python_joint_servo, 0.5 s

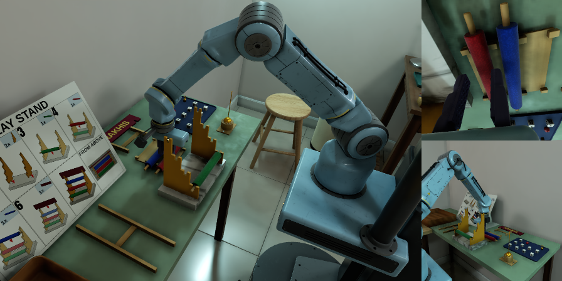R joints -30 47 -20 98 11 46 74, 578 157 56, 0 1 -100, 100 3 0, 29. Torso joints 495. Base. Camera 174 840 711, 27 -75 -61, -91 -41 9
arm.servo_j([-0.520, 0.820, -0.342, 1.706, 0.200, 0.794, 1.294])
arm.gripper.move(0.029)
torso.move(0.495)
base.move(0.000, 0.000, 0.000)

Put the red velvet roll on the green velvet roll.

arm.servo_j([-0.511, 0.858, -0.326, 1.707, 0.230, 0.748, 1.296])
